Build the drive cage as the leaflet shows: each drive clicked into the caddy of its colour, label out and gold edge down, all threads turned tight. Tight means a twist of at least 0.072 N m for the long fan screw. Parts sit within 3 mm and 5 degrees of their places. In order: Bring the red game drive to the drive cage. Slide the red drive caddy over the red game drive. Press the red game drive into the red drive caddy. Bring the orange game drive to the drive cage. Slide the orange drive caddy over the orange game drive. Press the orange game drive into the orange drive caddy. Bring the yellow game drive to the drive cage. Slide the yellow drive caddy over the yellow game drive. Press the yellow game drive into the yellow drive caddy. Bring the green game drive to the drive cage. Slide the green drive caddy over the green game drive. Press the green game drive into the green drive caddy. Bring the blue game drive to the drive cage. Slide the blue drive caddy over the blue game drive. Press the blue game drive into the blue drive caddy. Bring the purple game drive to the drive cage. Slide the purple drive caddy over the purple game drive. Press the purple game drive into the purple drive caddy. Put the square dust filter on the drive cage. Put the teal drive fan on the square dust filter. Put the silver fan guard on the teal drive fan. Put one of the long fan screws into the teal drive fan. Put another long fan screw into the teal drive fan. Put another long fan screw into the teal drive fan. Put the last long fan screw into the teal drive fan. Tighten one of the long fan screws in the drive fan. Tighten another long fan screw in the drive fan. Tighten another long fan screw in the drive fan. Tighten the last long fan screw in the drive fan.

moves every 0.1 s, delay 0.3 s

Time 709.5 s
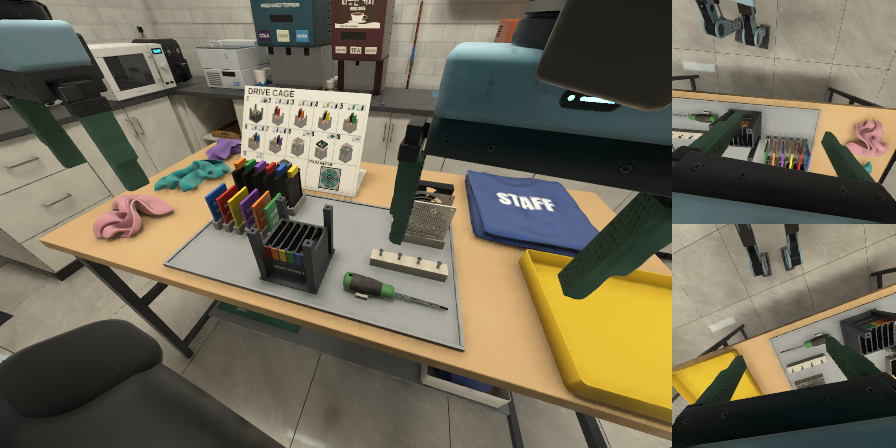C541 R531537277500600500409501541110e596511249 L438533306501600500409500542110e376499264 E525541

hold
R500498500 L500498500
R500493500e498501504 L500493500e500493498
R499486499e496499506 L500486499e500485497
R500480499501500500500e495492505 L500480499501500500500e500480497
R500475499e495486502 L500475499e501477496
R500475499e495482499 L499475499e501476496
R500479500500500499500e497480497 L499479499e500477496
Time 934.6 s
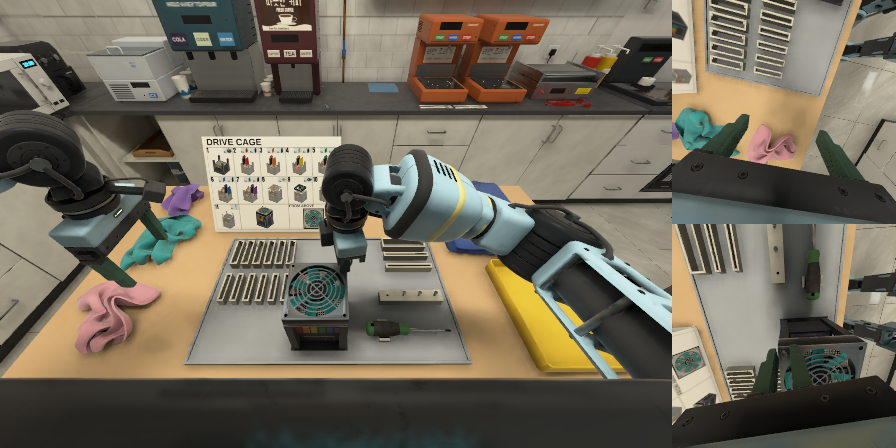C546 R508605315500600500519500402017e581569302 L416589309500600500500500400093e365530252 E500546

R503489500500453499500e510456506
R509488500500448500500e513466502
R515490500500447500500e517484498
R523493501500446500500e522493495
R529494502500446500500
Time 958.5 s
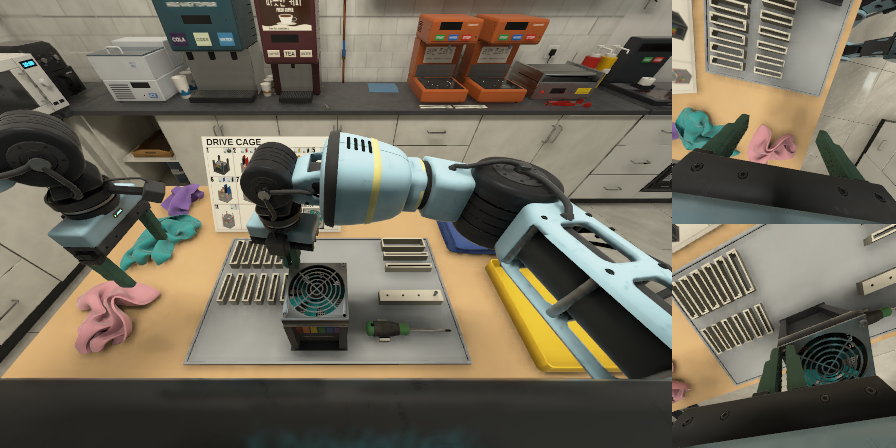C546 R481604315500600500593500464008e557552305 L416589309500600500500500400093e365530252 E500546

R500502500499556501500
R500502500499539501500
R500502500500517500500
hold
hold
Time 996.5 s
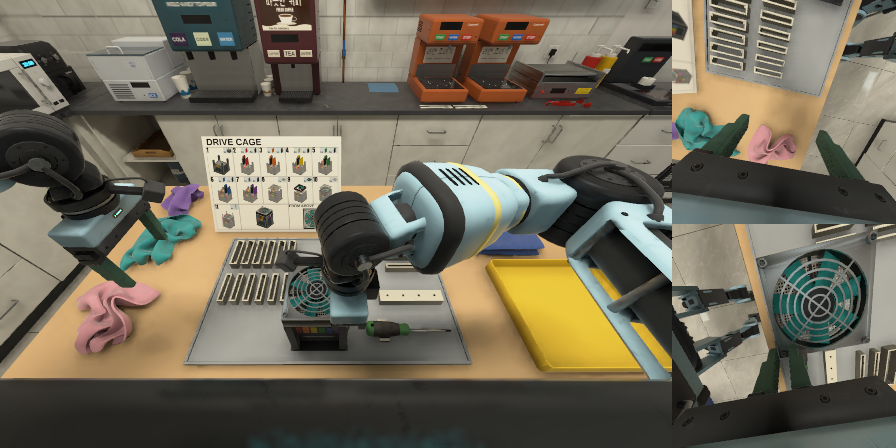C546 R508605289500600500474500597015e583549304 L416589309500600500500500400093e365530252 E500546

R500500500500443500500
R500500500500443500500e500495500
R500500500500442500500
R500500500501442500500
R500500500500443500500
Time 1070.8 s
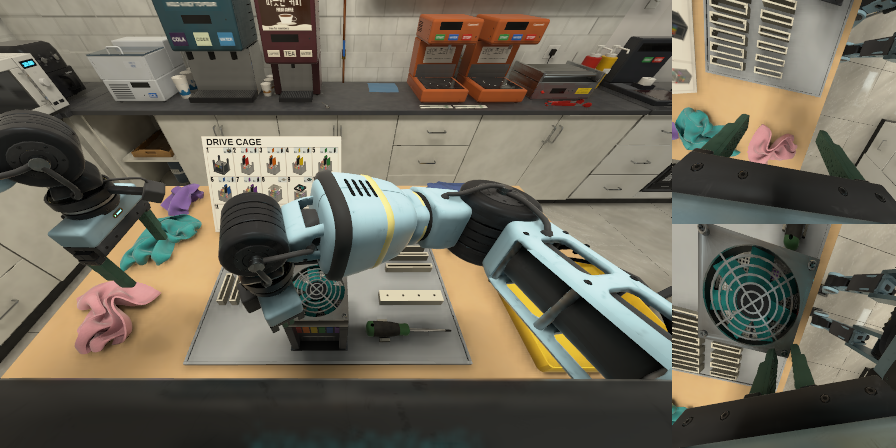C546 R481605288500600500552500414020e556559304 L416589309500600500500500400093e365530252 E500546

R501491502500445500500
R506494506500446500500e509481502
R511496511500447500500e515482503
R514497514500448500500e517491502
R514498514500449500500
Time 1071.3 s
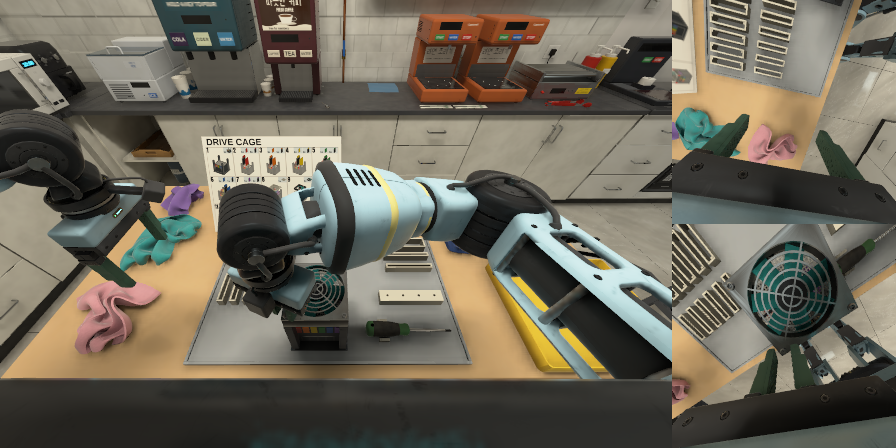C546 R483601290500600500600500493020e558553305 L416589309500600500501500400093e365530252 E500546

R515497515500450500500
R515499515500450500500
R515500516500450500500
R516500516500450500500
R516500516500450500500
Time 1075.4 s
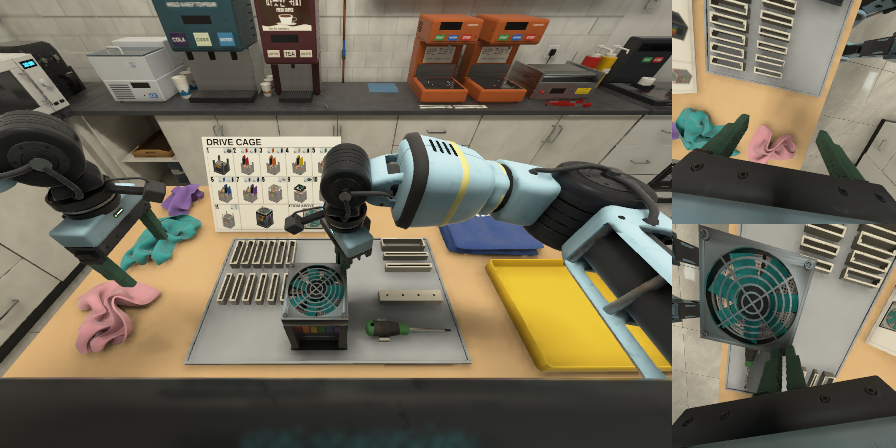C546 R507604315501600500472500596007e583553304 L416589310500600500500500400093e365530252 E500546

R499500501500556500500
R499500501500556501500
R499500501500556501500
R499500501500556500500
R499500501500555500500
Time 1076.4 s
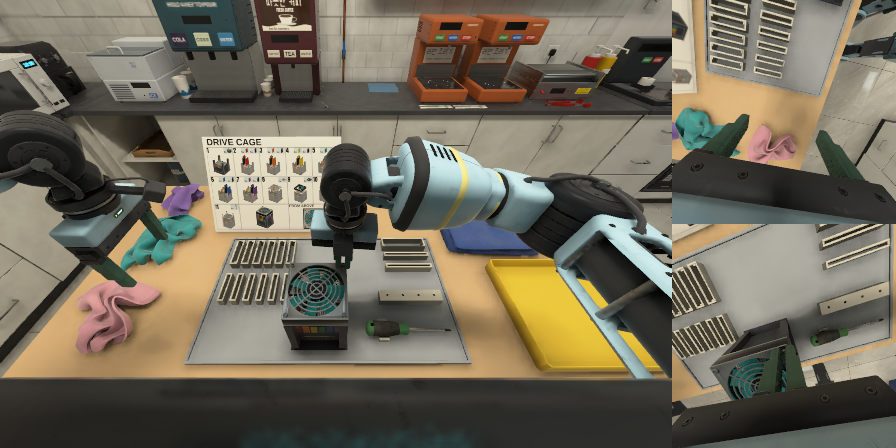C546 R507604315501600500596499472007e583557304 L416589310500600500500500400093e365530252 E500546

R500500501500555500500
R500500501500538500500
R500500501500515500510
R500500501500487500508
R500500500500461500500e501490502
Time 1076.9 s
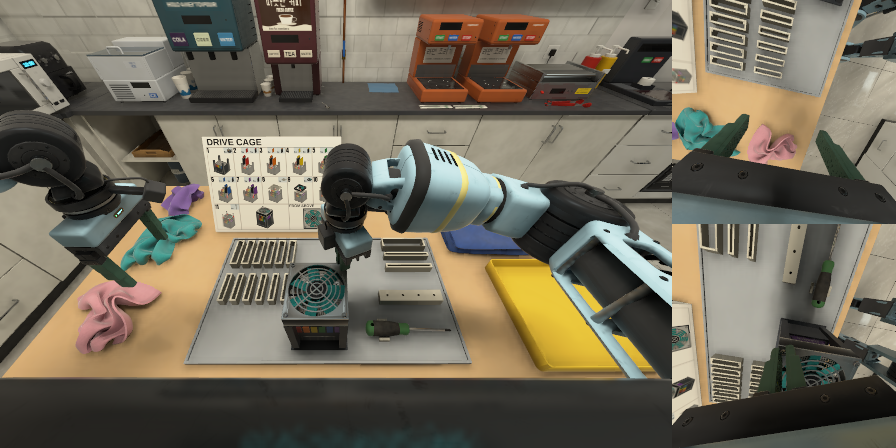C546 R507605315500600500526500403007e583560304 L416589310500600500500500400093e365530252 E500546

R500500500501447500500e502480503
R500500500501444500500
R500499500500444500500
R500500499500444500500
R500500500500444500500
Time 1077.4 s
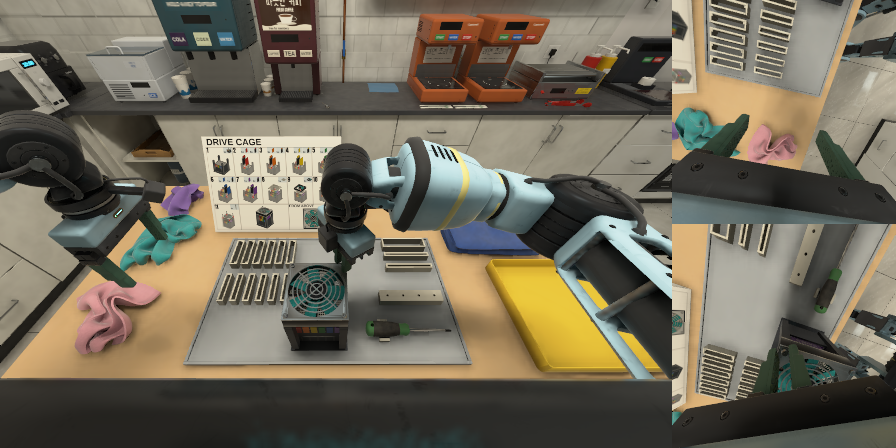C546 R507604315500600500572500430015e583554304 L416589309500600500500500400093e365530252 E500546

R500500500500444500500e500494500
R500500500501445500500
R500500500501445500500
R500501500500444500500
R500500500500444500500
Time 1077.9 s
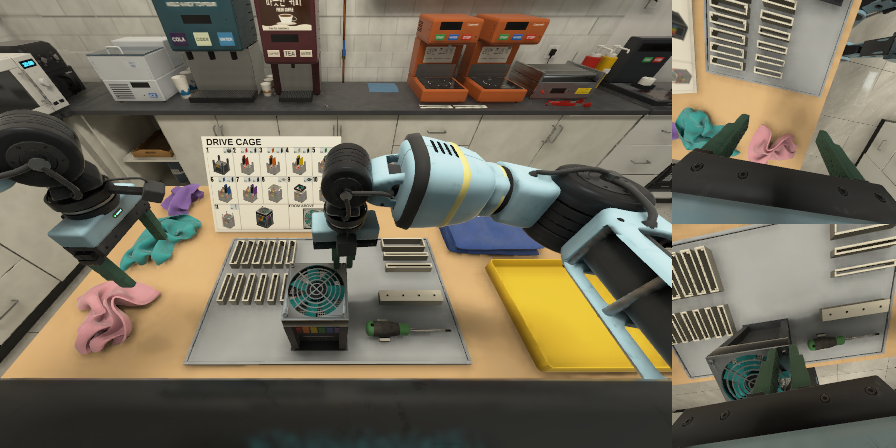C546 R507604315500600500596500529015e584552304 L416589309500600500501500400093e365530252 E500546

R500500500501445500500
R500500500501445500500
R500500500500444499500
R500500500500444499500
R500500500500444500500
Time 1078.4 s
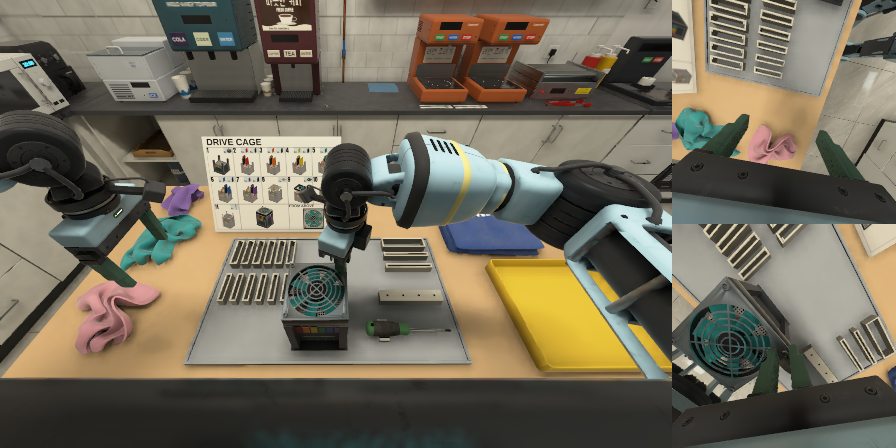C546 R507604315500600500521500598015e584552304 L416589309500600500500500400093e365530252 E500546

R500499500500445500500
R500499500500445500500e501495500
R500500500500444500500
R500500501500444500500
R500501500500444500500
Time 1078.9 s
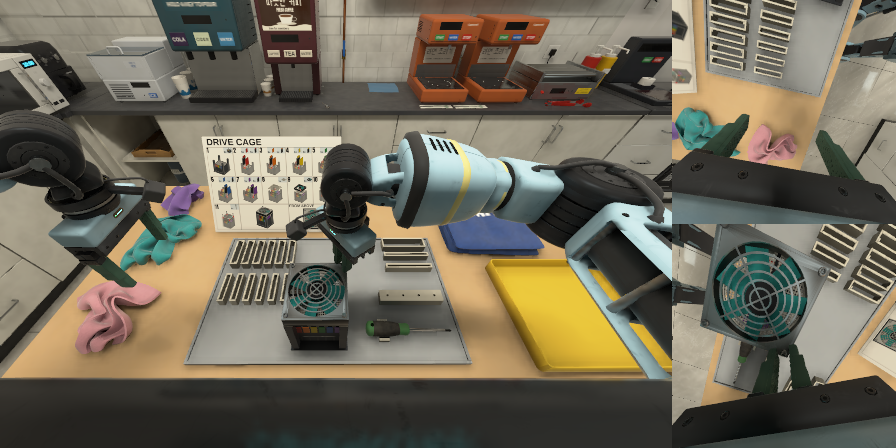C546 R507604315500600500424500566015e583550304 L416589309500600500500500400093e365530252 E500546

R500500500500444500500
R500500500501444500500
R500500500501445500500
R500500500500445499500
R500500500500445499500
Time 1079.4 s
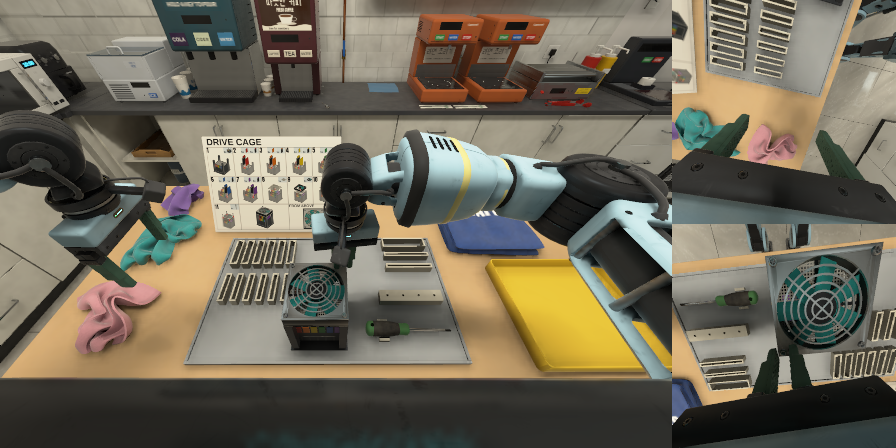C546 R507604315500600500406500465015e584550304 L416589309500600500501500400093e365530252 E500546

R500500500500455500500
R500500500500477500500
hold
hold
R500500500500524500485e501497500
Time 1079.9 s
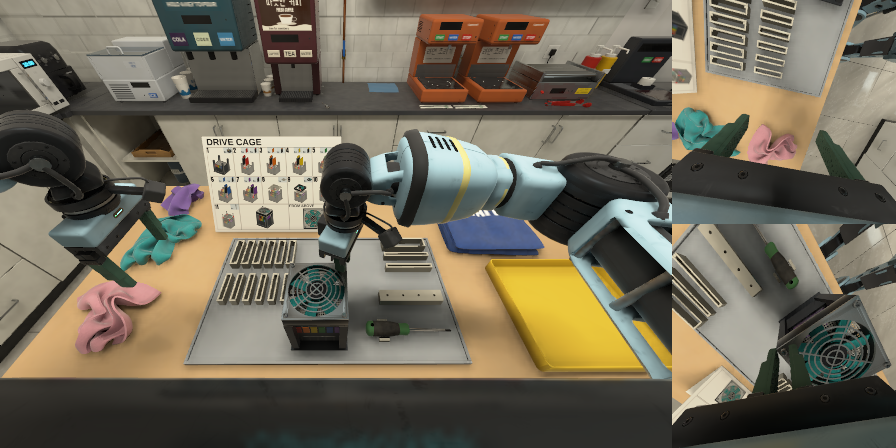C546 R507604315500600500472500404015e583549304 L416589309500600500500500400093e365530252 E500546

R500500500500547500500
R500500500500555500500
R500500500500556501500
R500500500500556501500
R500500500500556500500
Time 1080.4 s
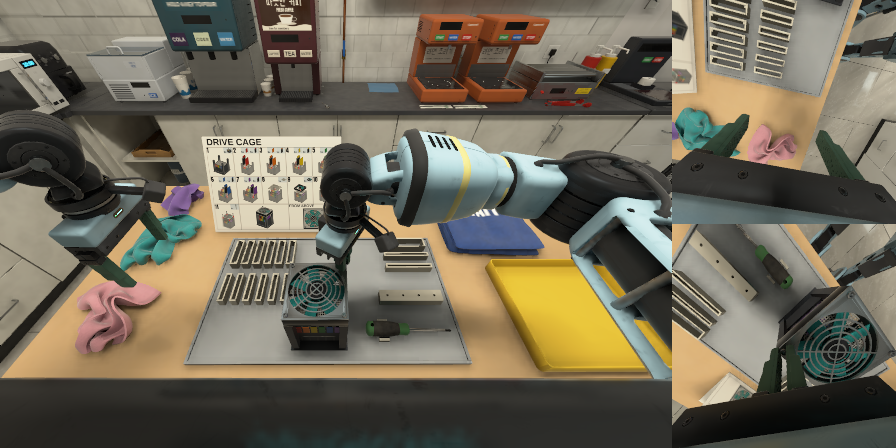C546 R507604315500600500434500425008e583549304 L416589309500600500500500400093e365530252 E500546

R500500500499556500500
R500500500499555500500
R499500500500555500500
R499500500500556500500
R499500500500556501500
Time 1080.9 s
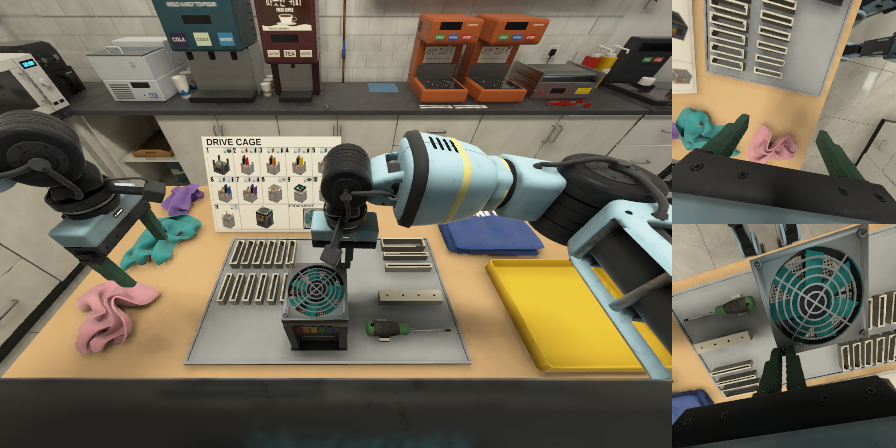C546 R507604315500600500403500522007e583550304 L416589309500600500500500400093e365530252 E500546

R499500500500556501500
R499500500500555501500e500499500
R499500500500555500500
R499500500500556500500
R499500501500556501500
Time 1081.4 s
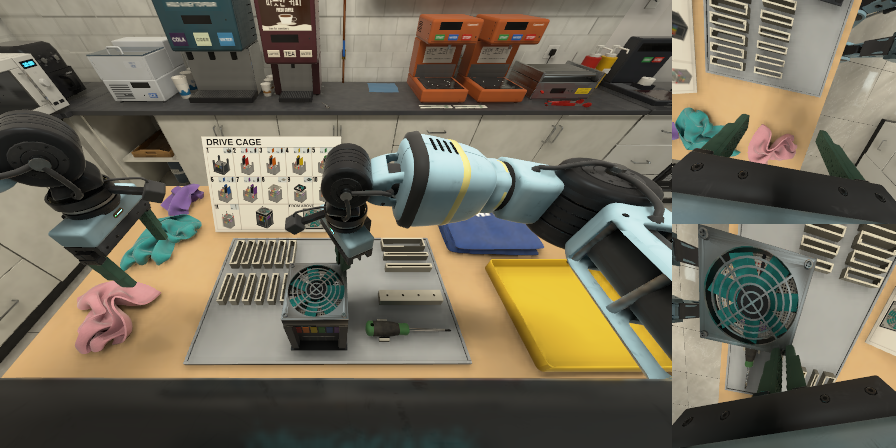C546 R507604315500600500472501596007e584551304 L416589309500600500500500400093e365530252 E500546

R499500501500556501500
R499500501500556500500
R499500501500556500500
R499500501500556500500
R499500501500555500500
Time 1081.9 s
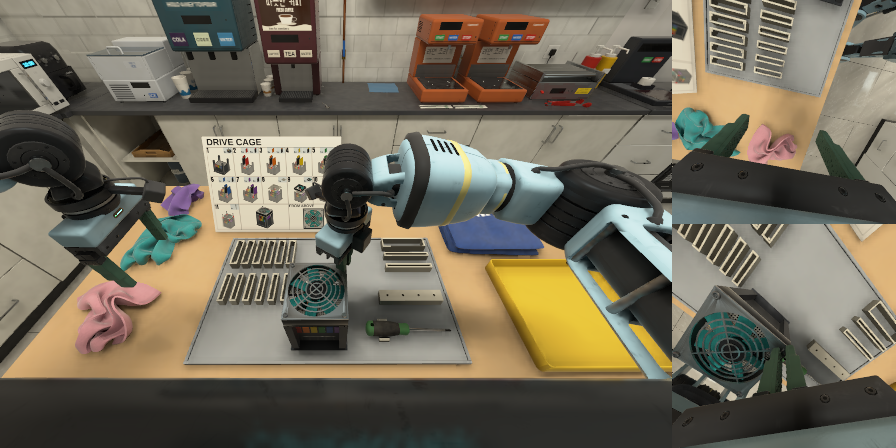C546 R507605315500600499571500570007e583552304 L416589309500600500500500400093e365530252 E500546

R499500501500555500500
R499500501500556500500
R500500501500556500500
R500500501500556500500
R500500501500556500500
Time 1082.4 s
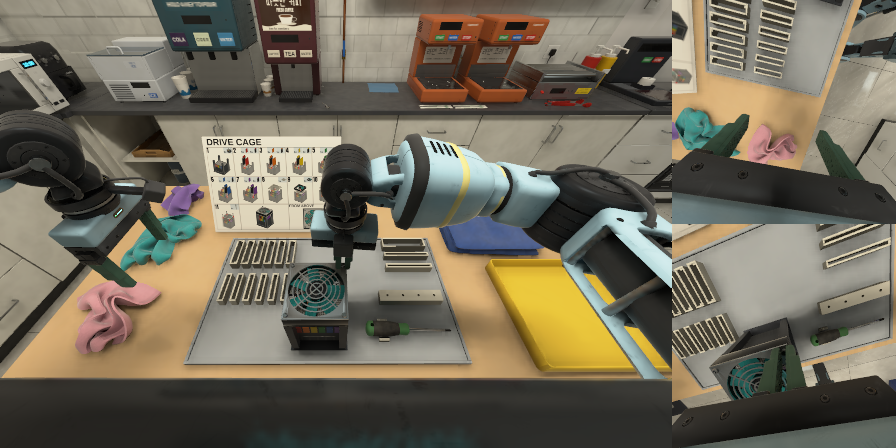C546 R507605315500600499596500472007e583554304 L416589309500600500500500400093e365530252 E500546

R500500501500555500500
R500500501500539500500
R500500501500515500510
R500500501500486500508
R500500500500460500500e501494501
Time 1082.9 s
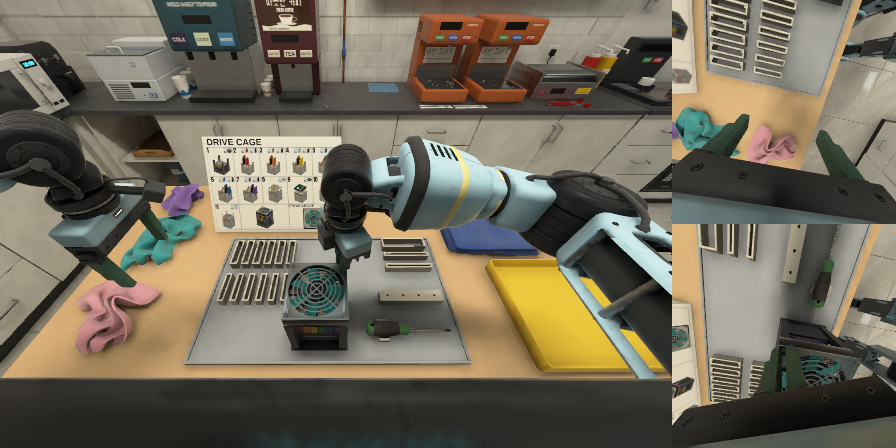C546 R507605315500600500525500403007e583556304 L416589309500600500500500400093e365530252 E500546

R500500499500447500500
R500499500501445500500
R500500500501445500500
R500500500500444500500
R500500500500444500500
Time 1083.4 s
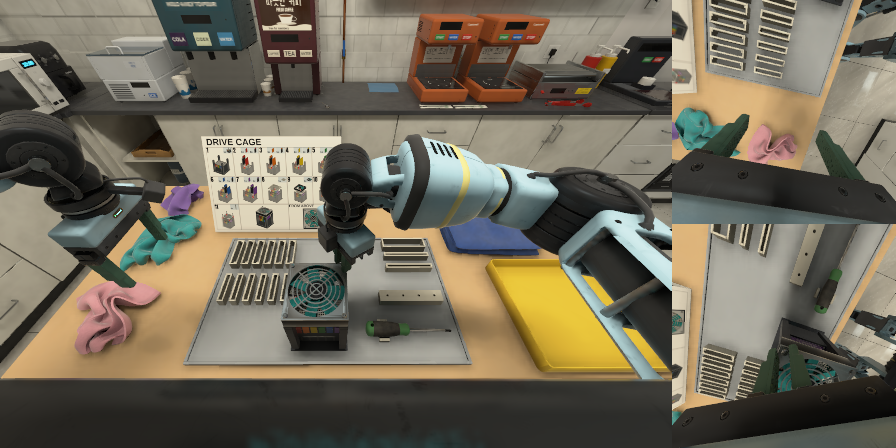C546 R507604315500600500572500430015e583554304 L416589309500600500500500400093e365530252 E500546

R500500500501444500500
R500500500501444500500
R500500500500444500500
R500500500500445499500
R500500500500445500500e500494500
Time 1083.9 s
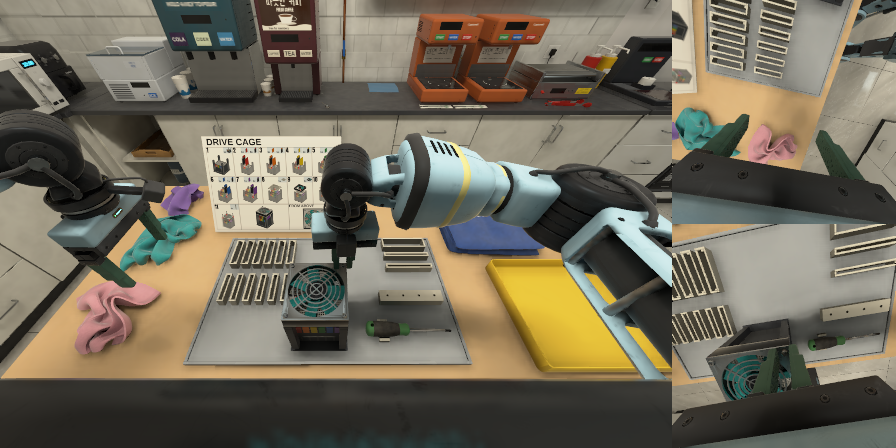C546 R507604315500600500596500529015e583553304 L416589309500600500500500400093e365530252 E500546

R500500500500444500500
R501500500501444500500
R500500500501444500500
R500500500500444500500
R500500500500445500500
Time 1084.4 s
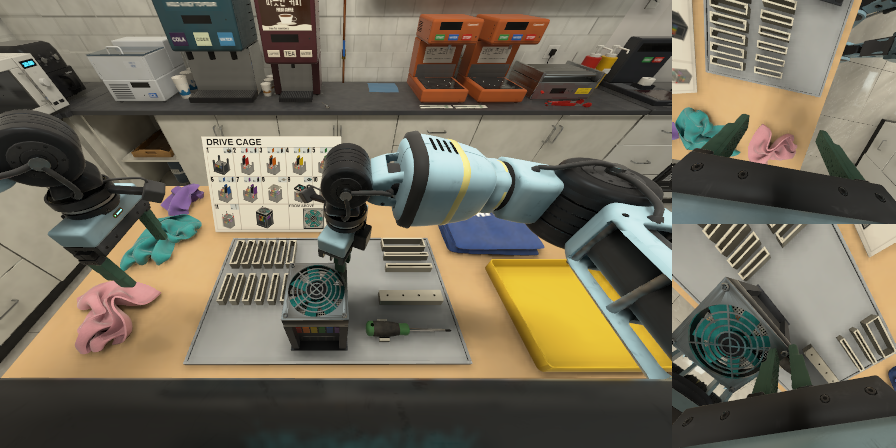C546 R507605315500600500521500598015e584551304 L416589309500600500500500400093e365530252 E500546

R500500500500445500500
R500500500500444500500
R500500500501444500500
R500500500501444500500
R500500500500444499500
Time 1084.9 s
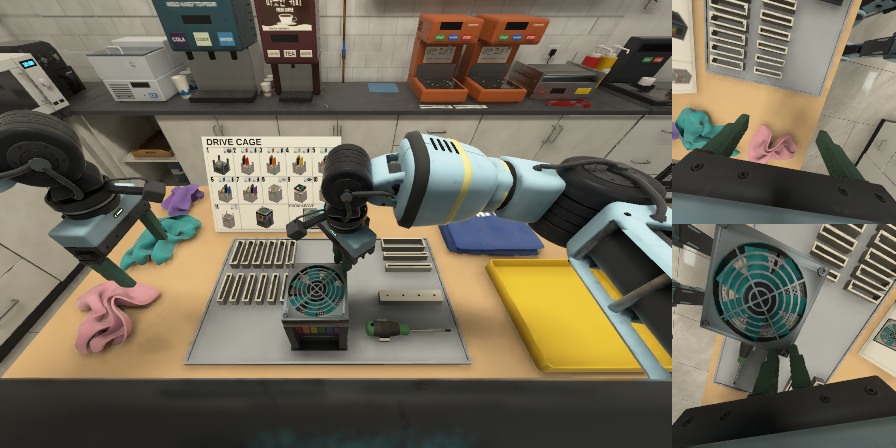C546 R507605315500600500424500565015e584551304 L416589309500600500500500400093e365530252 E500546

R500500500500445499500
R500500500500445500500e500495500
R500500500500444500500
R500500500500444500500
R500500500501444500500
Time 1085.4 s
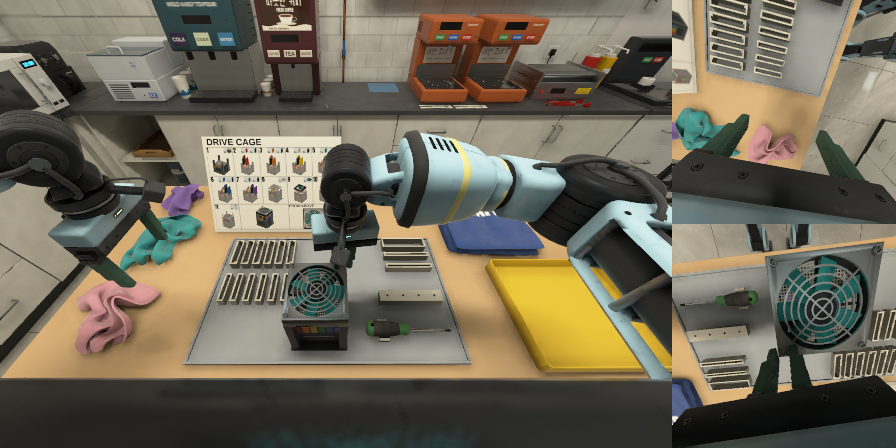C546 R507604315500600500406500465015e584549304 L416589309500600500500500400093e365530252 E500546

R500500500501455500500
R500500500500478500500
hold
hold
R500499500500524500485
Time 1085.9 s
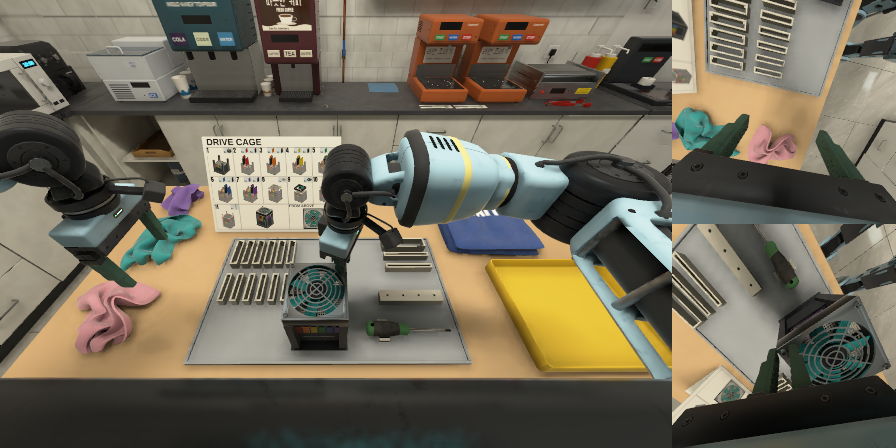C546 R507605315500600500472500404015e584549304 L416589309500600500501500400093e365530252 E500546

R500500500500547500500
R500500500500555500500
R500500500499555500500
R500500500499556500500
R500500500500556500500
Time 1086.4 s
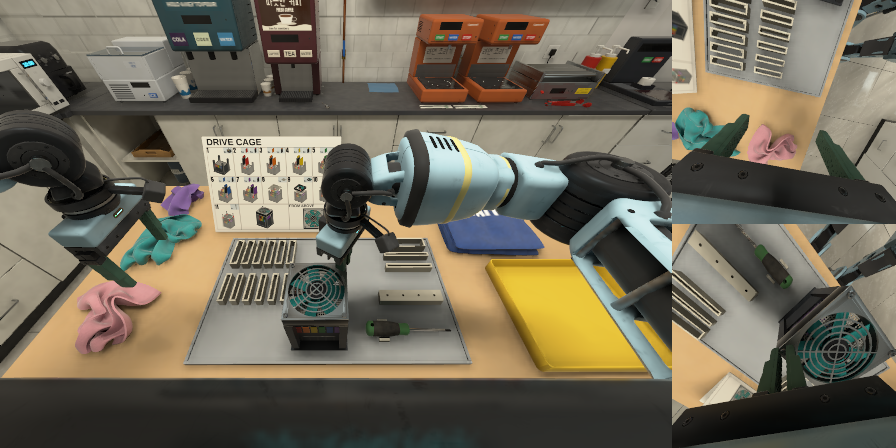C546 R507604315500600500426500433007e584549304 L416589309500600500500500400093e365530252 E500546

R500500500500556500500
R500500500500556500500e500498500
R499500500500555501500
R499500500500555501500
R499500500500556501500
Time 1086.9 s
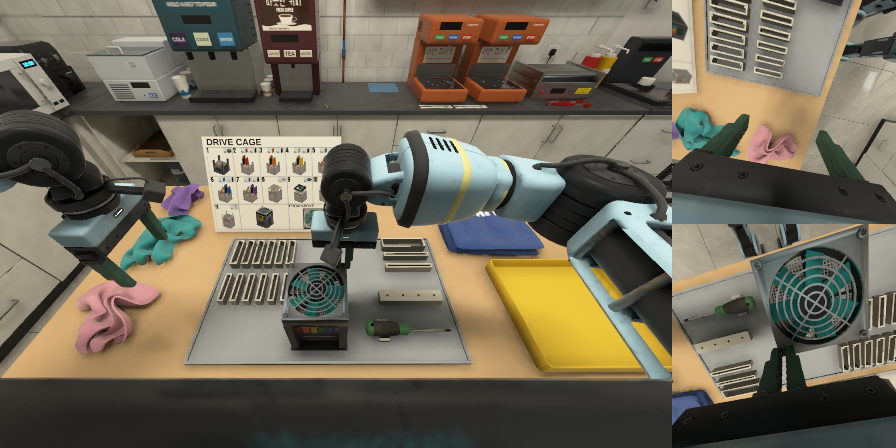C546 R507604315500600500403500523007e583550304 L416589309500600500500500400093e365530252 E500546

R499500500500556500500
R499500500500556500500
R499500500500556501500
R499500500500555501500
R499500501500555501500
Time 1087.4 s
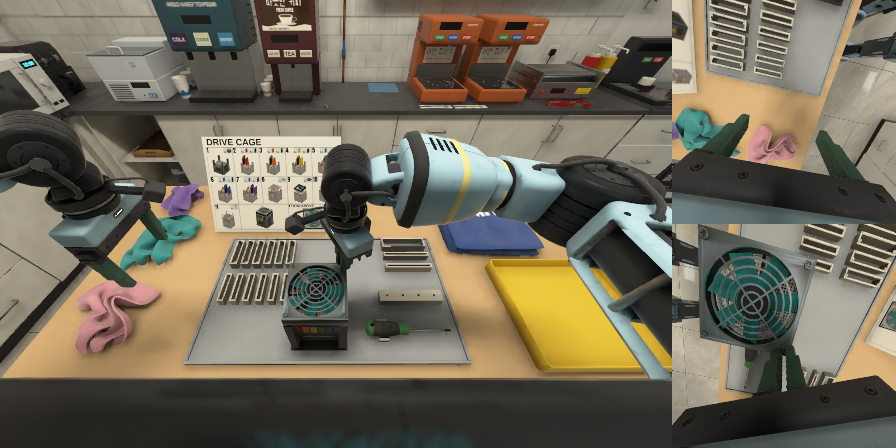C546 R507605315501600500473500596007e583551304 L416589309500600500501500400093e365530252 E500546

R499500501500556500500
R499500501500556500500
R499500501500556501500
R499500501500556501500
R499500501500556500500e500500500
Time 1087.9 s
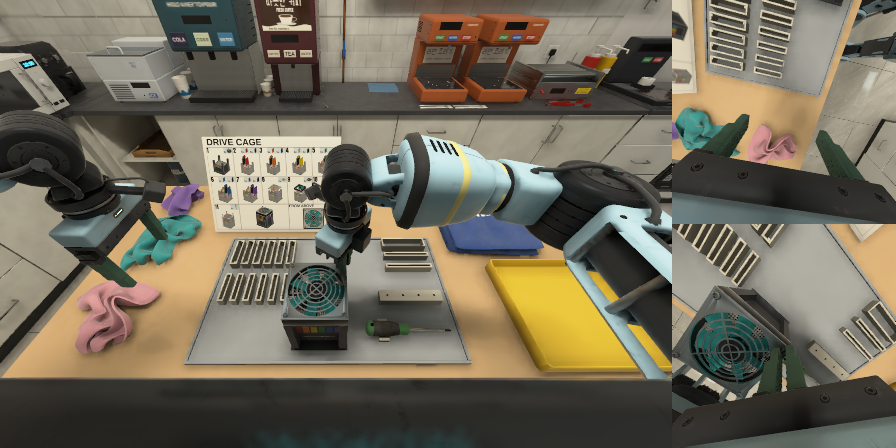C546 R507605315501600500571500571007e583553304 L416589310500600500500500400093e365530252 E500546

R499500501500556500500
R499500501500556500500
R500500501500555500500
R500500501500555501500
R500500501500556500500
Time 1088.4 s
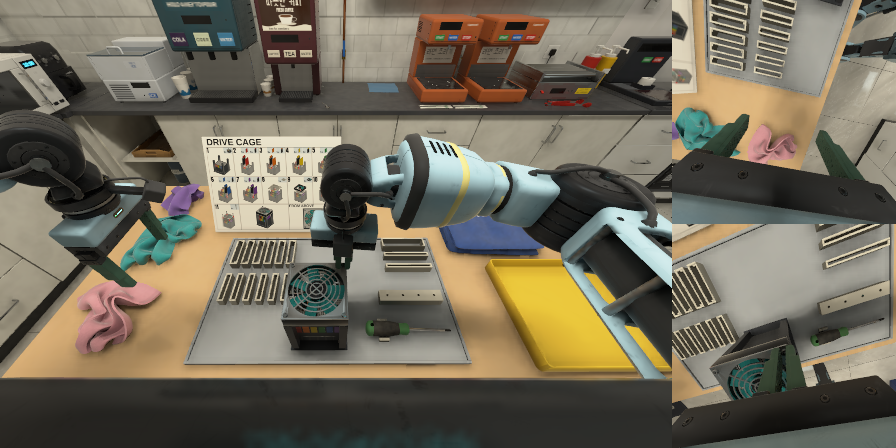C546 R507605315500600500596500472007e583554304 L416589310500600500500500400093e365530252 E500546

R500500501500555500500
R500500501500539500500
R500500501500516500510
R500500501500486500508
R500500500500460500500
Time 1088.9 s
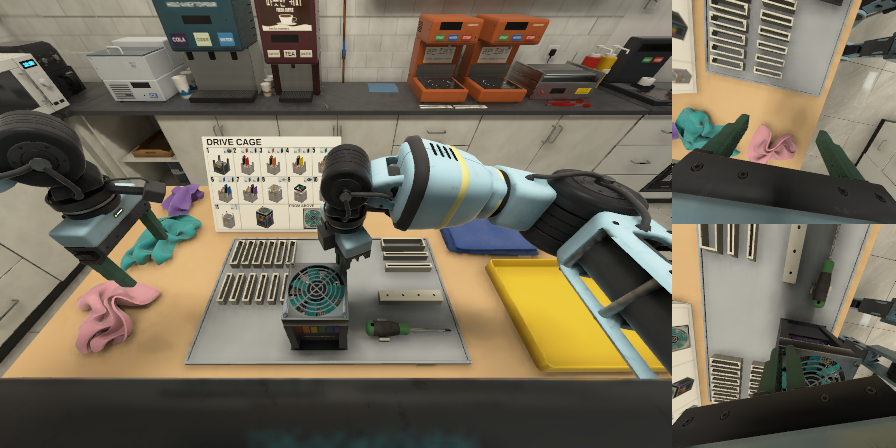C546 R507605315500600500521500402007e583556304 L416589310500600500500500400093e365530252 E500546

R500500499500447500500
R500500500501444500500
R500500500501444500500
R500500500500445500500e500493501
R500500500500445500500
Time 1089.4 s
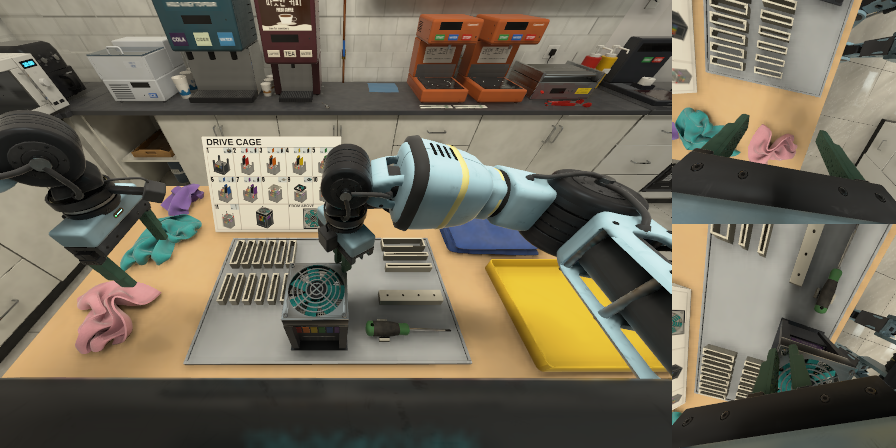C546 R507605315500600500579500438015e583555304 L416589310500600500500500400093e365530252 E500546

R500500500501444500500
R500500500501444500500
R500500500500444500500
R500500500500444499500
R500500500500445500500
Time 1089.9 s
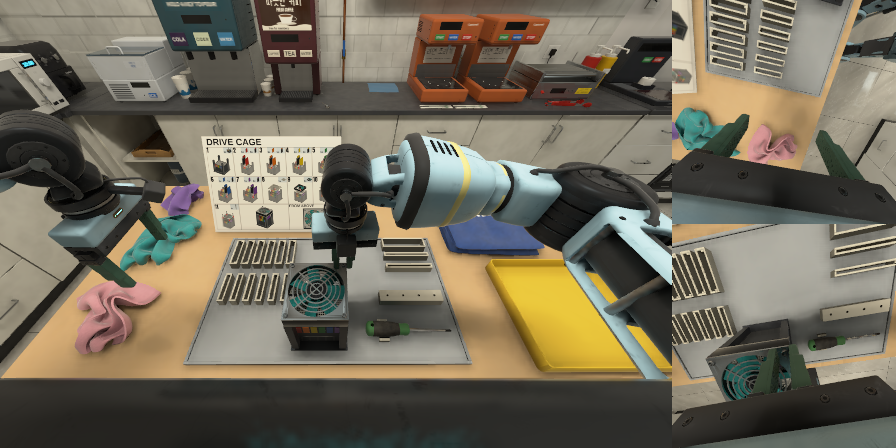C546 R507605315500600500596500529015e584552304 L416589309500600500500500400093e365530252 E500546

R500500500500445500500
R500500500501444500500
R500500500501444500500
R500500500500444500500
R500500500500444500500
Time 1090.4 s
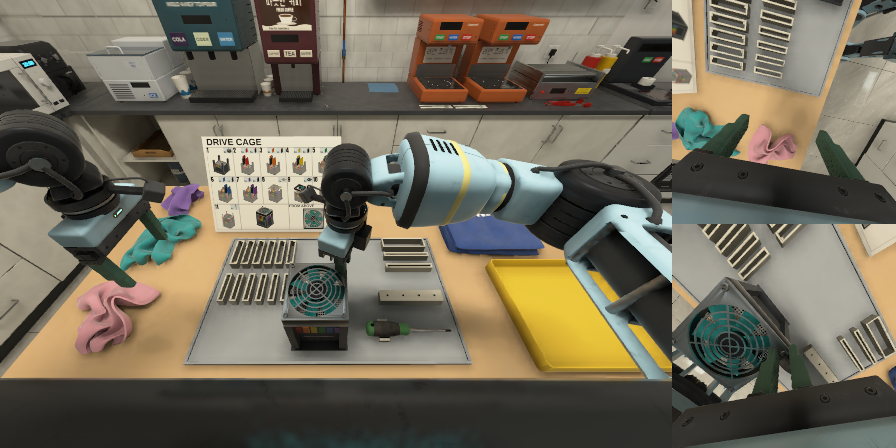C546 R507605315500600500521500598015e583551304 L416589309500600500500500400093e365530252 E500546

R500500500500445500500e500495500
R500500500500445499500
R500499500501444500500
R500500500500444500500
R500500500500444500500
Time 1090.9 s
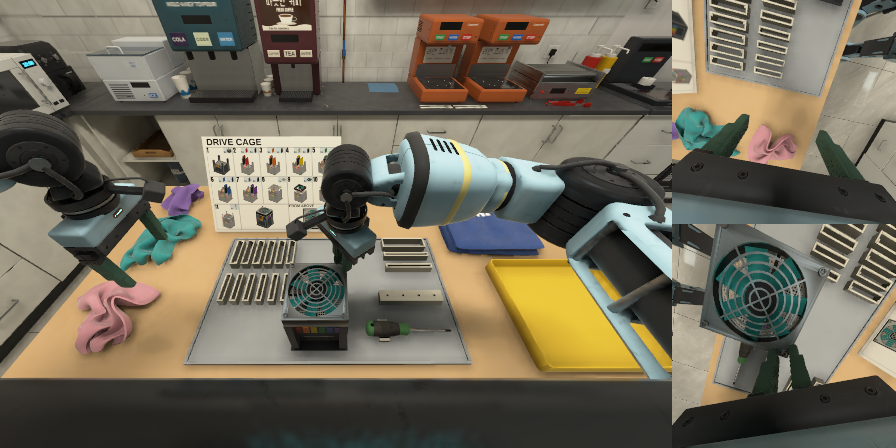C546 R507605315500600500425500566015e583550304 L416589309500600500500500400093e365530252 E500546

R500500500500444500500
R500500500501445500500
R500500500501444500500
R500500500500444499500
R500500500500445499500
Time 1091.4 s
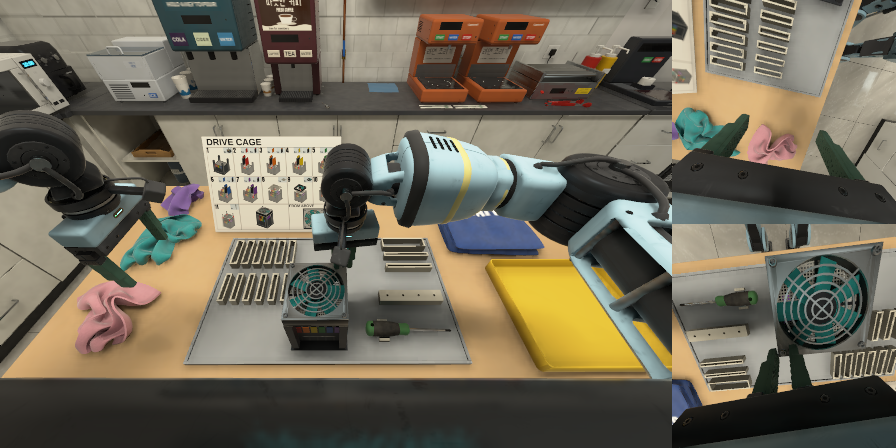C546 R507604315500600500406500465015e584550304 L416589309500600500500500400093e365530252 E500546

R500500500500455500500
R500500500500477500500
hold
hold
R500500500500524500485e501497500
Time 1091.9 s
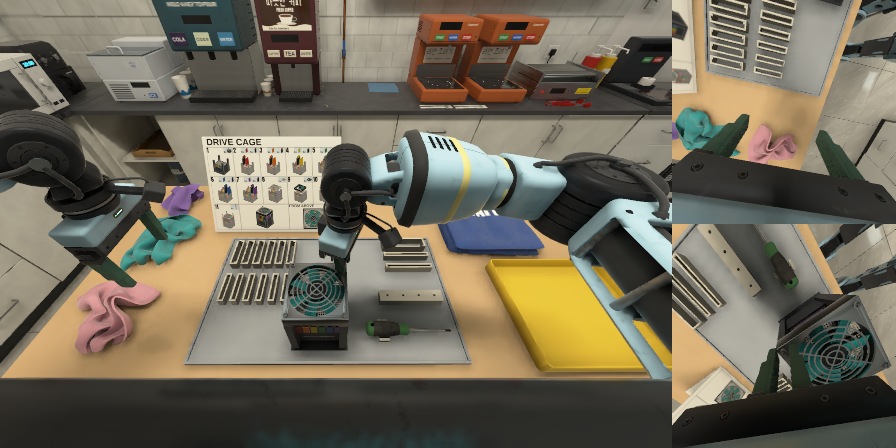C546 R507605315500600500472500404015e584549304 L416589309500600500500500400093e365530252 E500546

R500500500500547500500
R500500500500555500500
R500500500500556500500
R500500500500556500500
R500500500500556501500
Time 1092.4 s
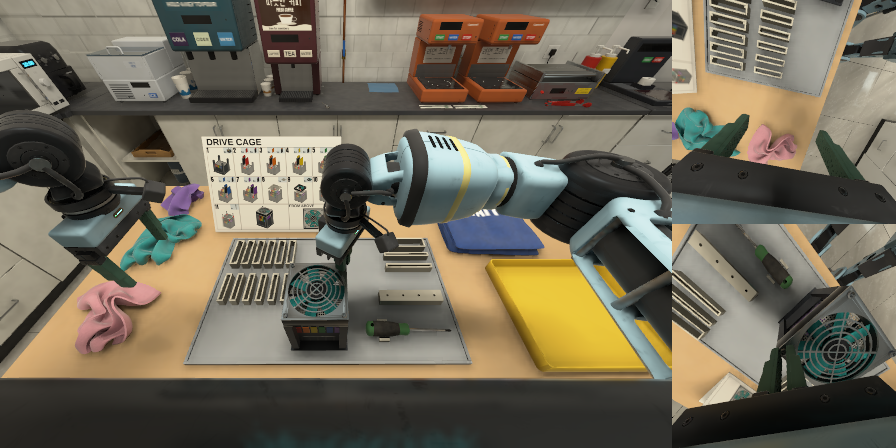C546 R507605315500600500434500425008e583549304 L416589309500600500500500400093e365530252 E500546

R500500500500555501500
R500500500500555500500
R499500500499556500500
R499500500499556501500
R499500500500556501500
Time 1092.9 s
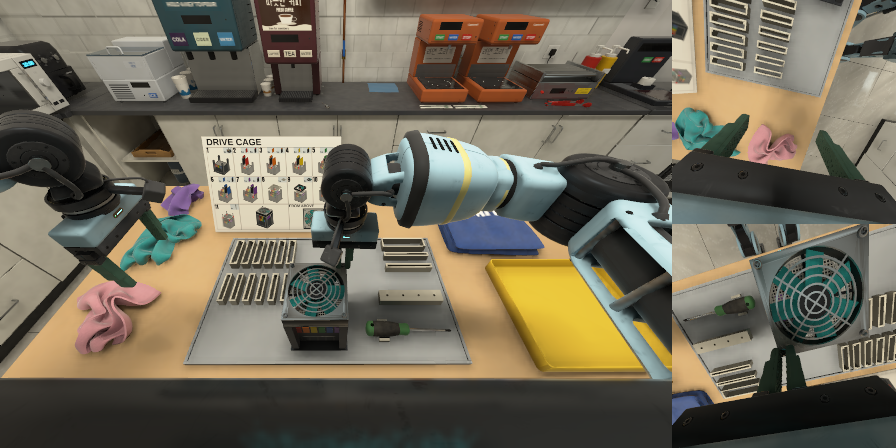C546 R507605315500600500402500522008e583550304 L416589309500600500500500400093e365530252 E500546

R499500500500556500500
R499500500500556500500e500498500
R499500500500556501500
R499500500500555501500
R499500501500555500500
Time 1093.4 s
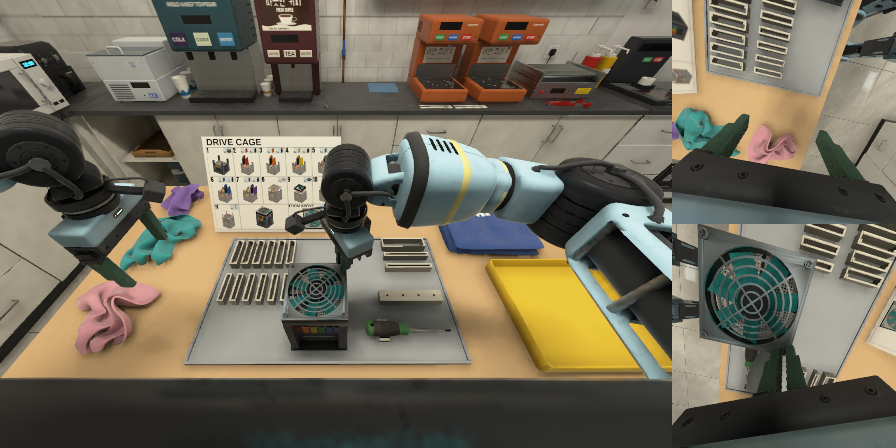C546 R507605315501600499473501596008e583551304 L416589309500600500501500400093e365530252 E500546

R499500501500556500500
R499500501500556500500
R499500501500556500500
R499500501500556500500
R499500501501556500500
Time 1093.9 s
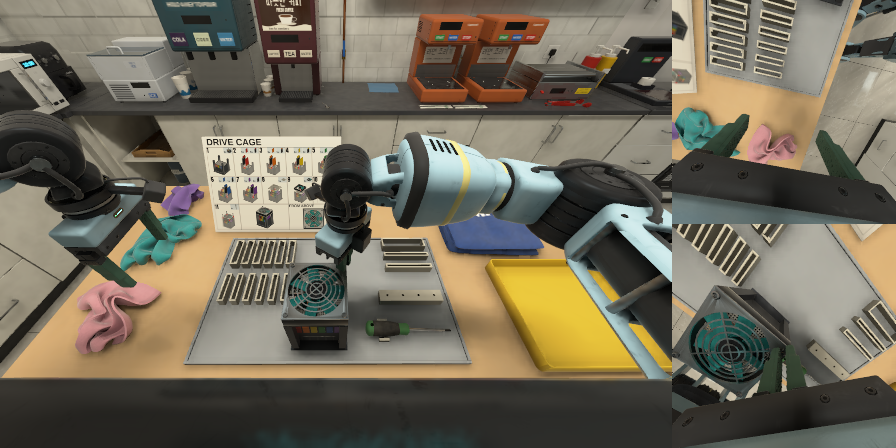C546 R507605315500600499578500563008e583552304 L416589309500600500500500400093e365530252 E500546

R499500501501555500500
R499500501500556501500
R500500501500556501500
R500500501500556500500
R500500501500556500500
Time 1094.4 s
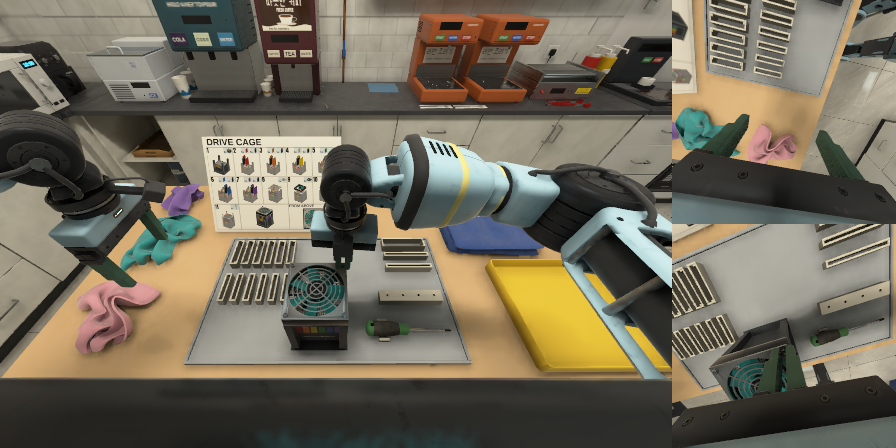C546 R507605315500600500596499472008e583554304 L416589309500600500500500400093e365530252 E500546

R500500501500555500500
R500500501500538500500
R500500501500515500510
R500500501500486500507
R500500501500460500500
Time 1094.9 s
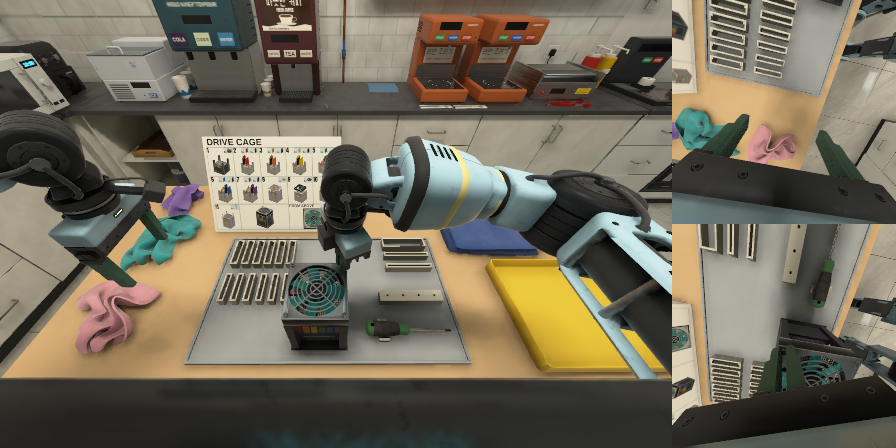C546 R507605315500600500525500403008e583556304 L416589309500600500500500400093e365530252 E500546

R500500500500447500500e501493501
R500500499500445500500
R500500499500445500500
R500500500501444500500
R500500501501444500500
